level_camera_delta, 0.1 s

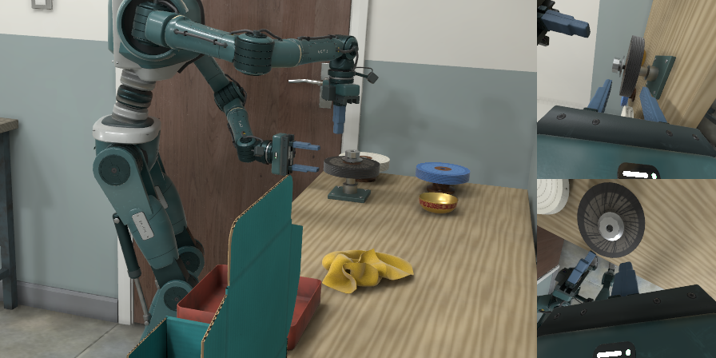R 196 365 1877, 1 100 0, 44 0 -90, 0. L 147 471 1976, 90 -1 -44, 1 100 -1, 50. Base. Camera 559, 1 26 97, 100 -4 0

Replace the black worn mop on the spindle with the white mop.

R502501502500503500540 L500500500500500500500 B500500500
